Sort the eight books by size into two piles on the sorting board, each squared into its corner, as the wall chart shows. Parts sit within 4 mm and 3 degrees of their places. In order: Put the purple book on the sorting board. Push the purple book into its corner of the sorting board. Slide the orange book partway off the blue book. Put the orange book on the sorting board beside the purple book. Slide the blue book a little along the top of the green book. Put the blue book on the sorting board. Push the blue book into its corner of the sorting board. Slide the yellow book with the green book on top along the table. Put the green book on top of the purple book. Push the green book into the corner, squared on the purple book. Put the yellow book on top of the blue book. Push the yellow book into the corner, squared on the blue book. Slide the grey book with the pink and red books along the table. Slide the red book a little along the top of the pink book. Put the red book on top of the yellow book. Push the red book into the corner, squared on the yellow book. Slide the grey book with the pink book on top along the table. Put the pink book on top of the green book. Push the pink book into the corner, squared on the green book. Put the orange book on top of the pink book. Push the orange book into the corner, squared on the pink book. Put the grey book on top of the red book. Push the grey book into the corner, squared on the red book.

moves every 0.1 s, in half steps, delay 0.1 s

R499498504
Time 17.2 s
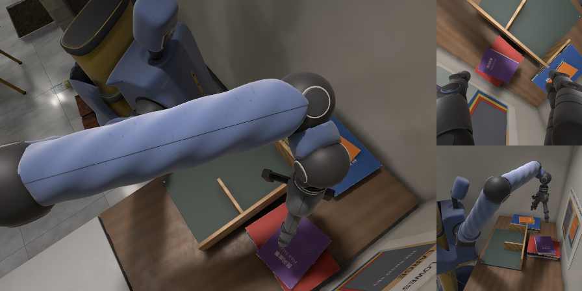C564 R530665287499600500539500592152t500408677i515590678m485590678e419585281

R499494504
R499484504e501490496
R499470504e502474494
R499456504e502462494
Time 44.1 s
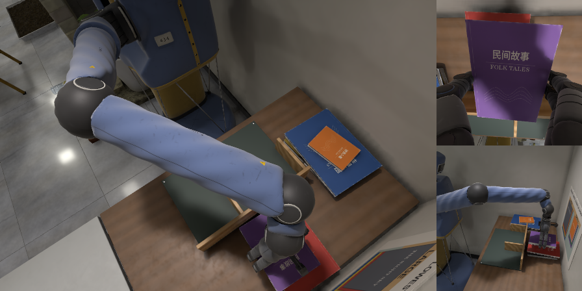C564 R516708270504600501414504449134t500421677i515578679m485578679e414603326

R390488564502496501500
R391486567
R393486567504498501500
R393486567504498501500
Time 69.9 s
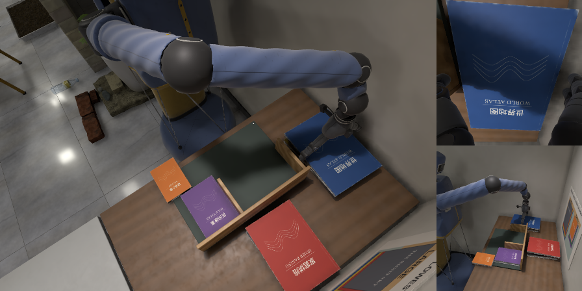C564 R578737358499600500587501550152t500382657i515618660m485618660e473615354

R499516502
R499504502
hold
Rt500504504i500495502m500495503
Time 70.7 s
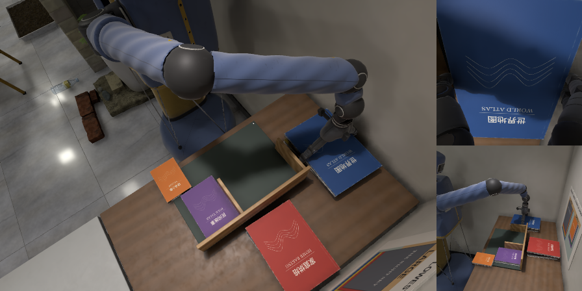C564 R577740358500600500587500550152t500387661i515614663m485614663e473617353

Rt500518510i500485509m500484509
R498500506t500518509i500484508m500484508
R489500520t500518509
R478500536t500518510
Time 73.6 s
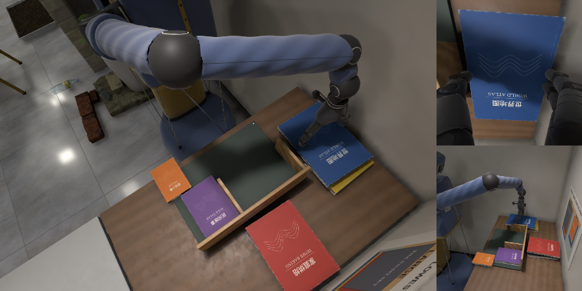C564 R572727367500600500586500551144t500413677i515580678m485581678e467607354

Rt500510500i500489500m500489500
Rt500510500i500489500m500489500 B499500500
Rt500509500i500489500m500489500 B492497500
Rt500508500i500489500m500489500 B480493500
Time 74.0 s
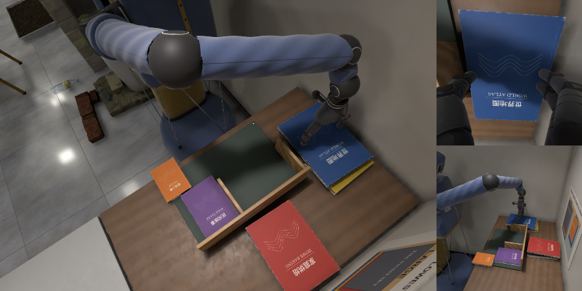C564 R572727367499600500586501551121t500424677i515566678m485567678e466607355

Rt500509500i500489500m500489500 B466488501
Rt500509500i500489500m500489500 B455484502
R495492505t500509500i500489500m500488500 B449481502
Rt500510500i500488500m500488500 B446480502
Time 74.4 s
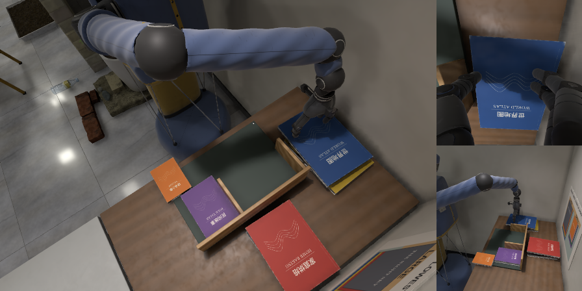C564 R558726379500600500586501551097t500434677i515553678m485554678e451607366

Rt500510500i500488500m500488500 B447481502
Rt500510500i500495500m500490500 B454483501
Rt500510500i500495500m500495500 B464487501
Rt500509500i500496500m500497500 B477492501
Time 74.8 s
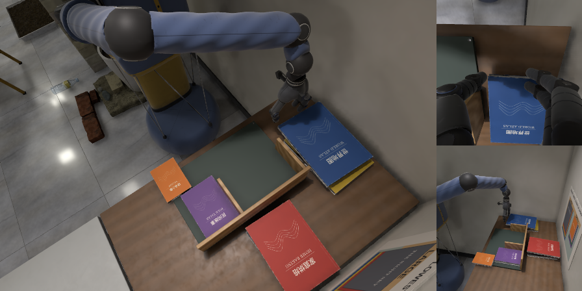C564 R541726392500600500586500551074t500446677i515542678m485541678e436607379

Rt500511500m500498500
Rt500501499i500498499
Rt500507499i500493499m500493499
Ri500499500m500499500
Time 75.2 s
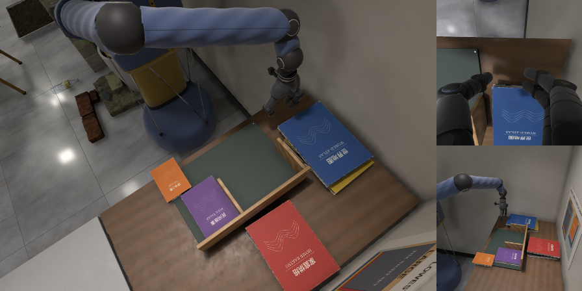C564 R539727394499600500586501551062t500454677i515539678m485539678e434607381

Rt500509499i500495499m500495499
Rt500503500i500503500m500503500
hold
hold
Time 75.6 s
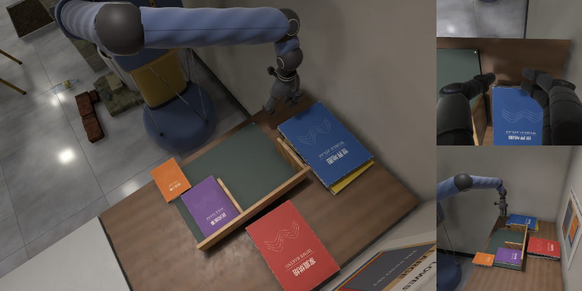C564 R538726395500600500586500551053t500461676i515536677m485536678e434607381

hold
hold
R503496503497492503500
R508494502494480507500
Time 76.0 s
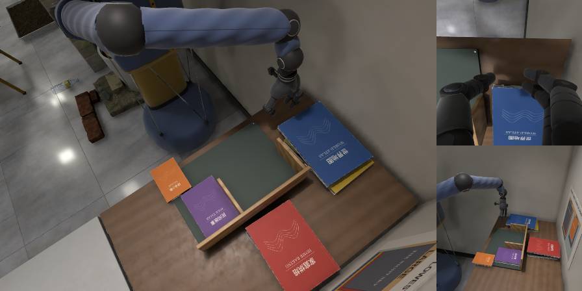C564 R538727395500600500586500551055t500460676i515538678m485538678e434607381

R518494503491464512500
R524492502485450517500
R528492503479440517500
R528490505475436516500e560470611
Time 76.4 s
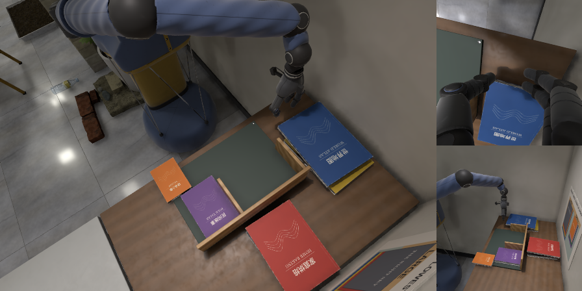C564 R541726394492599493570511571056t500460676i515538678m485538678e443603393

R524488502474436514500e547480589
R524488502473438509500e533490563
R523492500474438505500e518496536
R523492500472436503500e506496516
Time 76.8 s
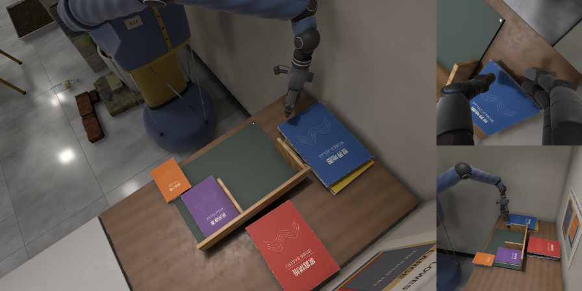C564 R548723394492594468522533592056t500460676i515539678m485538678e453598413

R522488502471436501500e494498492
R520488503472436497500e483498471
R518490501473438493500e473496460
R516490500476444490500e468498450
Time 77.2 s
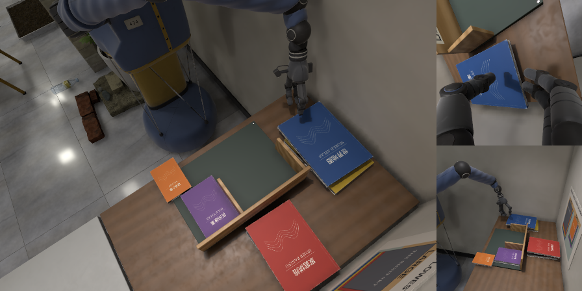C564 R553722393508587452484549586056t500460676i515539678m485539678e451597411

R512492501484458492500e471512445
R506494502489474493500e477524444
R502496501495488495500e487528455
R502498501499494498500e494524469
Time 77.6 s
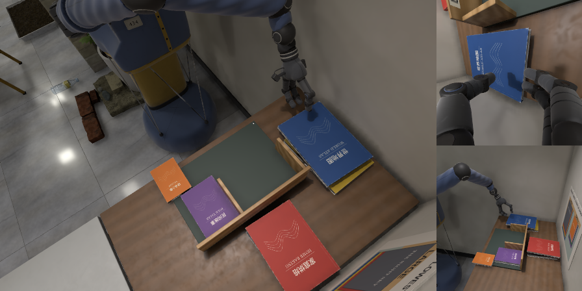C564 R557720393530579447461561569056t500460676i515539678m485539678e445599399

Re498514485
hold
hold
hold
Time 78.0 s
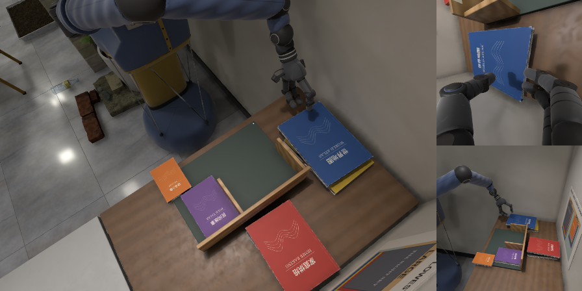C564 R557720393531579447460562568056t500460676i515539678m485539678e445600398

hold
R498498499
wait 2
R498496501
hold
R498500501
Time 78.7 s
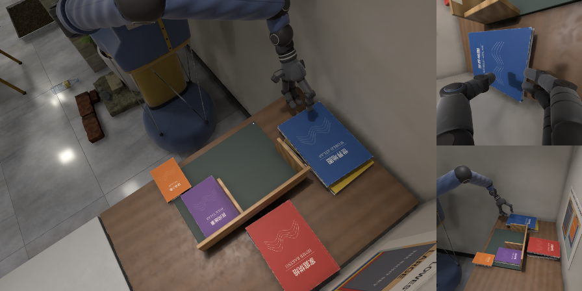C564 R557720393531579447460562568056t500460676i515539678m485539678e444600397

R499512502
R499524502
R498542499
R499554498
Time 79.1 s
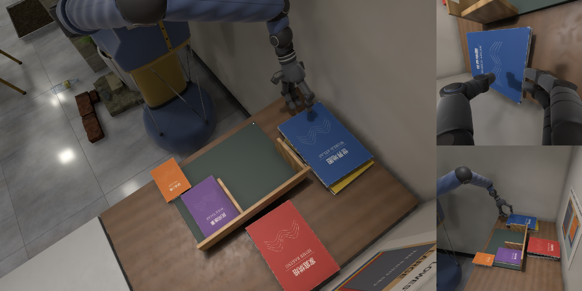C564 R556724393531579447460561568056t500460676i515539678m485539678e446604397

R499558496
R503552490
R512530478
R519508468e501534480
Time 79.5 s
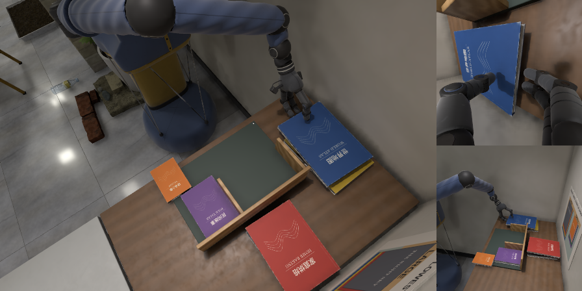C564 R557737390531579447460561568056t500460676i515539678m485539678e449611395

R519498468e496542468
R513498474e496534474
R508496486
hold
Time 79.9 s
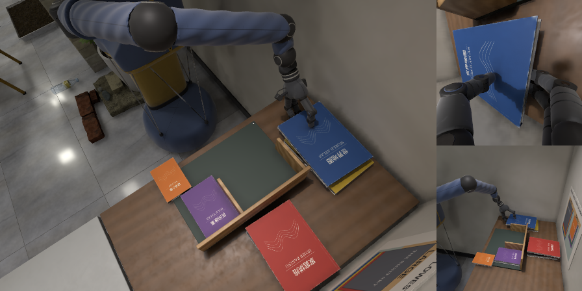C564 R561737384531579447460561568056t500460676i515539678m485539678e448617390

hold
Rt500504500i500496500m500496500
Rt500505500m500495500
Ri500496500
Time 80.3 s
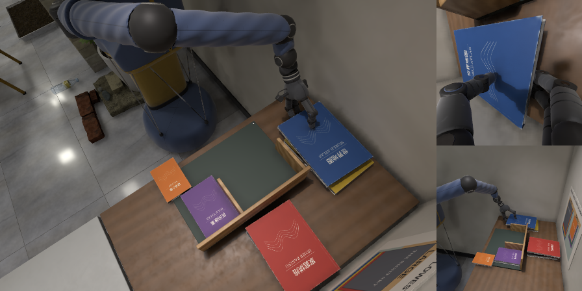C564 R561737384531579447460561568055t500461676i515538678m485538678e448616390

Rt500505500i500501500m500501500
Rt500505500
hold
Rt500504500
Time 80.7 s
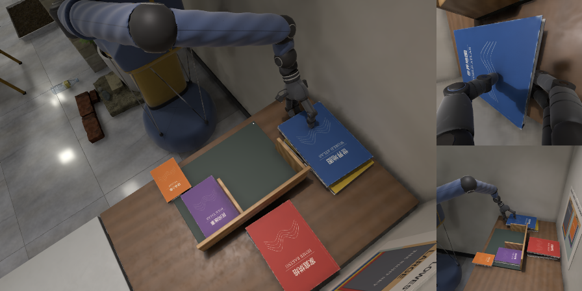C564 R561737384531579447460562568045t500469676i515537678m485537678e448616390

Rt500504500
Rt500504500
Rt500504500
Rt500504500
Rt500501500
Rt500507498i500494499m500493499
Rt500516494i500487497m500486497
Rt500523490i500481495m500480495
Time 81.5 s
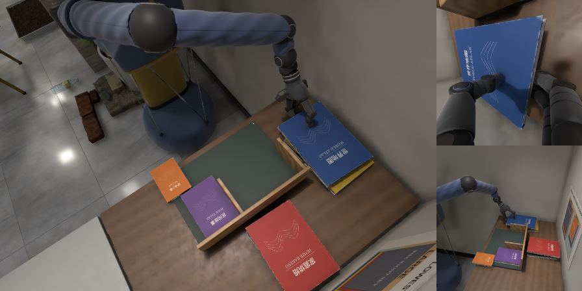C564 R561737384531579447460562568035t500477676i515535677m485535677e448616390

Ri500484497m500483496
Rt500520492i500484497m500483496
hold
hold
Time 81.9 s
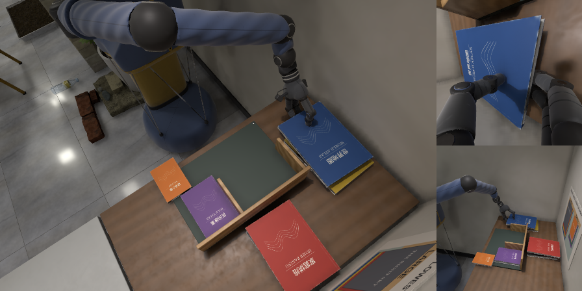C564 R561737384532577445461563567028t500480674i515531676m485531676e448616391

R498492501500500500500
R497484505497500497500
R496478509495500497500
R494474509491500496500t500517493i500485496m500484496
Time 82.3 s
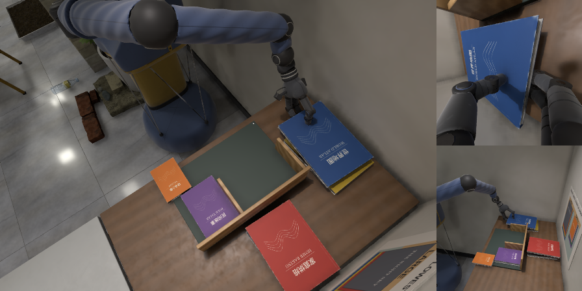C564 R561735384534574443462567564022t500484673i515529676m485529676e449615392

R494470509489500493500
R496466509487500493500t500514495i500484496m500484496
R498458508487502493500
R499448504486502492500t500514495i500485496m500485496
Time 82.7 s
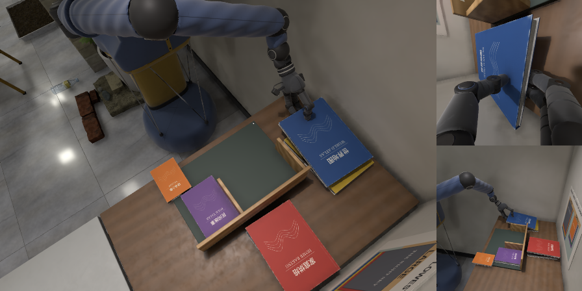C564 R560728385538566435467576557015t500487673i515525676m485524676e450610397

R501432496487500493500t500516494m500486496
R505422489489500493500i500486496m500486496e488460513
R509412482493500496500t500516493i500485496m500486496e483458510
R514408477496500499500t500516493m500486496e479462503
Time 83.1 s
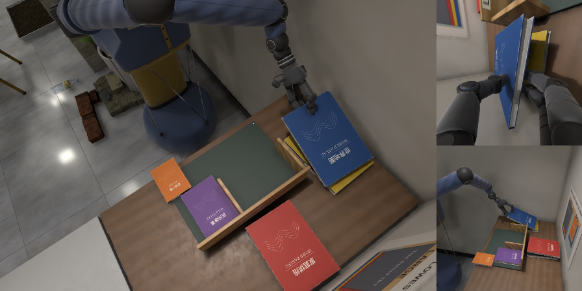C564 R562712383541558430471581550011t500489674i515523676m485522676e447601400

R520406464498500499500t500517492i500484495m500486496e474466495
R526410457t500518492e477472494
R530412450e479480492
R531416446e483484493
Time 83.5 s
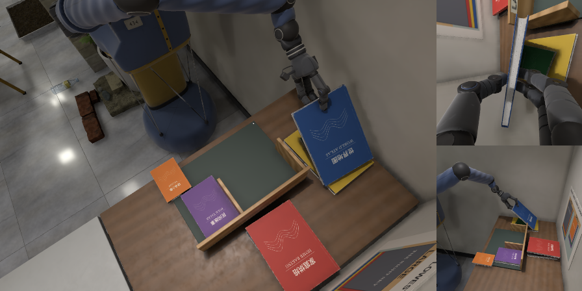C564 R567694373541558430471581550011t500488676i515522676m485520676e442594399

R527410453t500520489e484480498
R519400468e482474504
R508390486e480464511
R497382497495500497500t500522488i500487497m500488497e476456514
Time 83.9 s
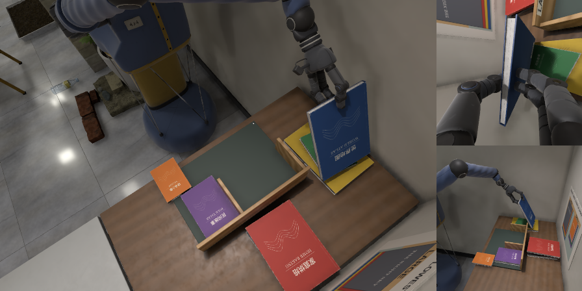C564 R572674365541559430470581551012t500486677i515521675m485520676e437588401

R473384499e457448505
R446396494497498497500e437444490
R412428489e416450465
R384464484497498497500e404458450
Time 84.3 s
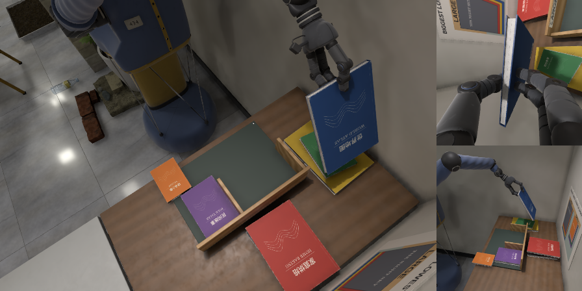C564 R561653364542558430470582550012t500486677i515521676m485520676e423575399

R375492481e399468444
R375502481498498499500t500523487e399476444
R376508484e398482446
R376510484498498499500e397486450
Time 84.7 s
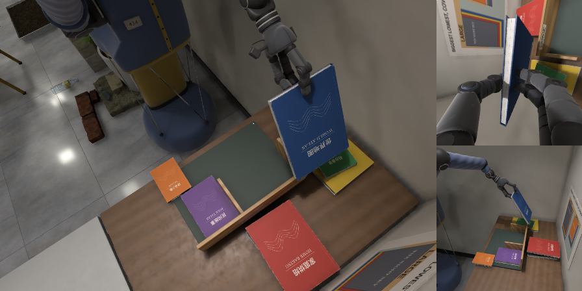C564 R534654359544557431470582549012t500486677i515521676m485520676e400569387

R376510484e394490454
R376512484498498499500e396496456
R384520486e403504460
R398528488e417510464
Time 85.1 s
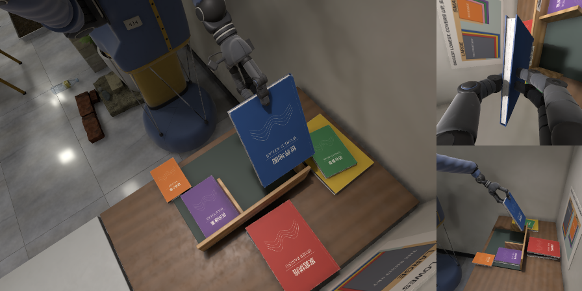C564 R508657356545557431470582548012t500486677i515521676m485520676e377567378

R434532493499500502500e451514473
R468528498e482514481
R489516501e497510489
R497504503e500506494
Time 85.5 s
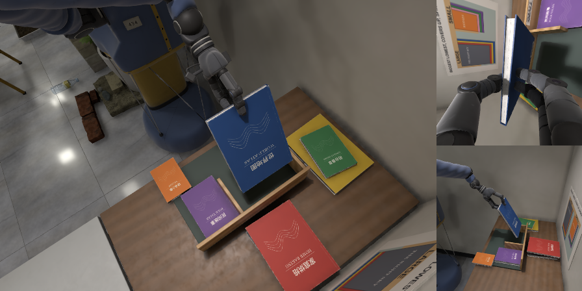C564 R498664354545558432468582548012t500486677i515521676m485520676e370569374

Re499504496
R498496506
R499496504497500497500
hold
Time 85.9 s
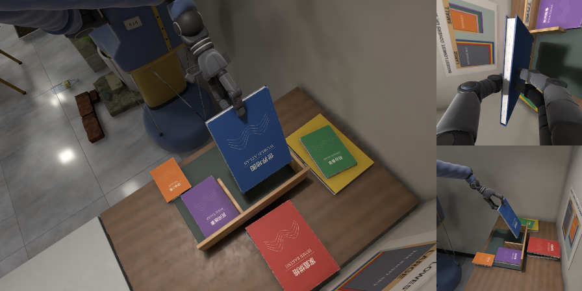C564 R498664354545558432469582548012t500486677i515521676m485520676e370569374

hold
Rt500524487i500488497m500489497
hold
R502494507
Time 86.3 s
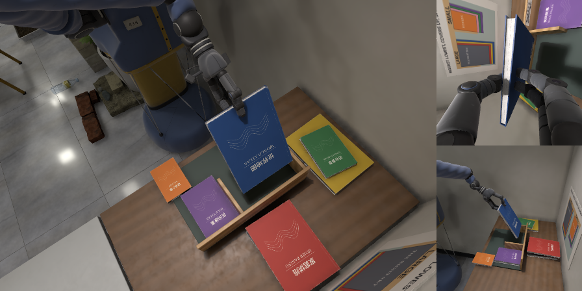C564 R498664354545558432469582548012t500486677i515521676m485521676e370569374

R502494509
hold
hold
hold
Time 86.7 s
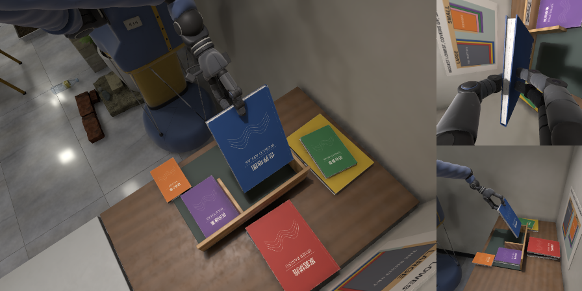C564 R498664354545558432469582548012t500486677i515521676m485521676e370569374

R499510504
R497532503
R493562502e522528479
R491580502e529534477
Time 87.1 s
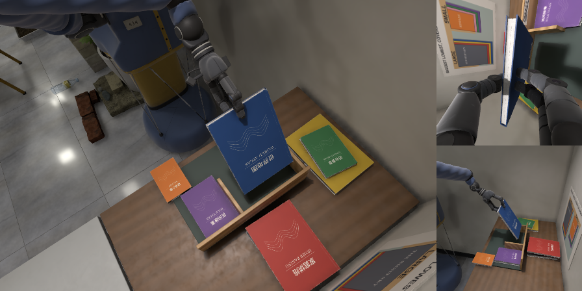C564 R497672354545558432469582548012t500487677i515521676m485521676e373572372

R491582504e533538476
R492572508e533536478
R488562522t500524486e533528486
R480554536e534520497
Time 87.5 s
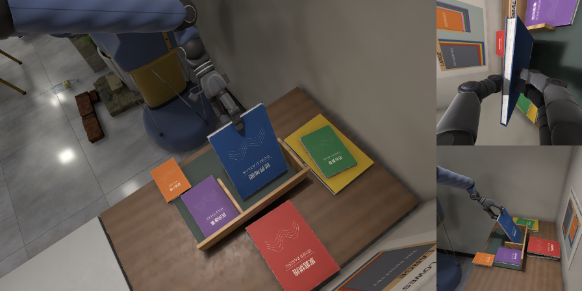C564 R495687355545558432469582548012t500487676i515521676m485521676e378577369

R473550547e538512504
R469552554498500499500e549490525
R468562560501500502500e561478543
R468570558503502503500t500521488i500485495m500485495e566496532
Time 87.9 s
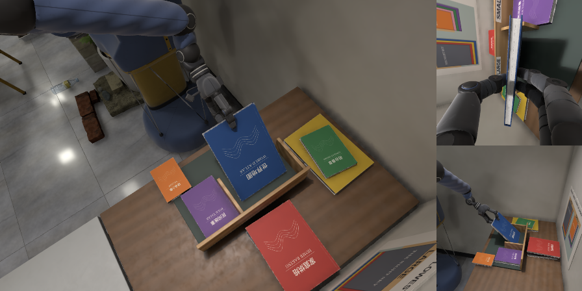C564 R489700365545557432468582548011t500490675i515523677m485523677e387578371

R469578556505502503500e565520513
R470580550505500503500t500518490i500482494m500483494e562534502
R473580547505500503500t500516492m500482494e561540497
R476580543507500506500e557546494
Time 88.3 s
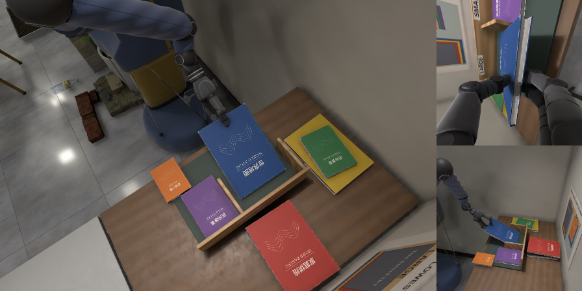C564 R482719377544561434467579551009t500494672i515525679m485525679e407582378

R482574537507500506500t500513494i500479492m500479492e548548490
R486568529507502506500e539548485
R490562522507502504500e527544482
R494552515505500503500t500510496i500476490m500476490e516540477
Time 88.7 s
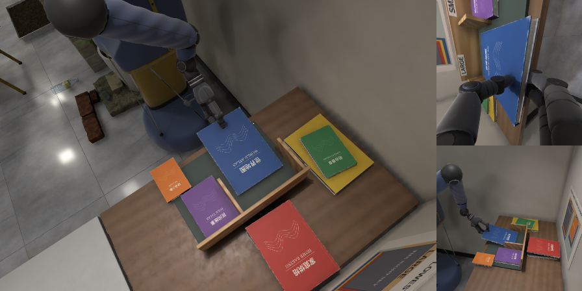C564 R479735383542565436465576554009t500496670i515528680m485528680e419592378

R497540512505500503500t500508498e505534474
R497532510509500506500t500506499i500481493m500480493e490526475
R497520510t500502500i500493498m500493498
R498508508t500499501i500500499m500500499
